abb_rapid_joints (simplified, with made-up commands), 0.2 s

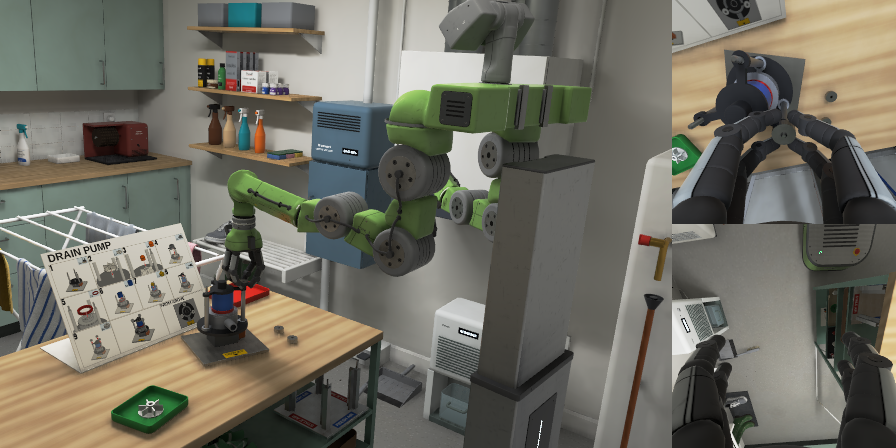R joints 27 -13 90 35 121 147 3, 465 -394 210, 0 0 -100, 0 100 0, 126, tips 18 -74 147, 18 74 147, -18 74 147, -18 -74 147. L joints 6 3 88 7 138 122 -148, 564 245 177, 0 0 -100, -18 -98 0, 5, tips 18 11 147, 18 -10 147, -18 -11 147, -18 12 147. Torso joints 841. Base. Camera -619 1205 759, 65 -72 -26, -73 -68 5
T_ROB_R: MoveAbsJ [27.2,-13.0,90.0,35.3,120.6,147.1,3.5], v10, fine, tool0;
T_ROB_R: g_MoveTo 126.1;
T_ROB_R: Set_thumb [18.4,-73.8,146.7];
T_ROB_R: Set_index [18.4,73.6,146.7];
T_ROB_R: Set_middle [-18.4,73.6,146.7];
T_ROB_R: Set_ring [-18.4,-73.6,146.7];
T_ROB_L: MoveAbsJ [5.7,3.2,88.3,7.3,137.8,122.3,-148.3], v10, fine, tool0;
T_ROB_L: g_MoveTo 5.4;
T_ROB_L: Set_thumb [17.9,10.9,146.8];
T_ROB_L: Set_index [18.4,-10.5,147.0];
T_ROB_L: Set_middle [-18.4,-11.2,147.2];
T_ROB_L: Set_ring [-18.4,12.2,146.8];
Set_torso [840.5];
Set_base [0.0,0.0,0.0];

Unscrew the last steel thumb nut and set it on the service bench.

T_ROB_R: MoveAbsJ [27.1,-12.9,90.6,34.8,120.2,147.6,3.0], v20, fine, tool0;
T_ROB_L: MoveAbsJ [5.7,3.2,88.0,8.3,137.1,123.6,-148.0], v20, fine, tool0;
T_ROB_L: g_MoveTo 0.0;
T_ROB_L: Set_thumb [17.9,5.9,146.8];
T_ROB_L: Set_index [18.4,-4.6,147.0];
T_ROB_L: Set_middle [-18.4,-7.0,147.0];
T_ROB_L: Set_ring [-18.4,11.6,146.7];
Set_torso [837.1];
Set_base [0.1,-0.1,0.0];
